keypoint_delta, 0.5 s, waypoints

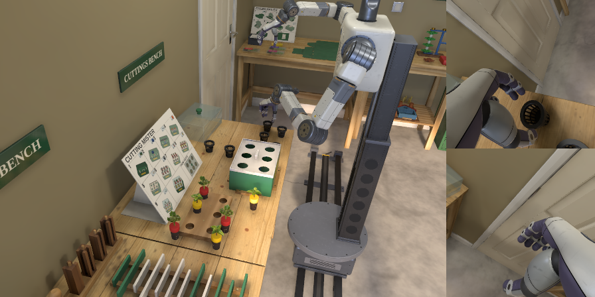R 264 590 2014, 0 100 0, -97 0 26, 65, tips 15 7 125, 21 87 125, 4 87 125, -12 88 122, -27 88 109. L 264 889 1693, 0 100 0, 50 0 -87, 58, tips 15 -10 124, 23 -83 125, 6 -83 126, -10 -40 66, -21 -39 59. Base. Camera 1771, 1 54 84, 100 -2 0

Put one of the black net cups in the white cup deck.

R500500500t500500500i500500500m500500500r500500500l500502500 L499530501498500503503500495t500500500i500500500r500500500l501500499 B500500500
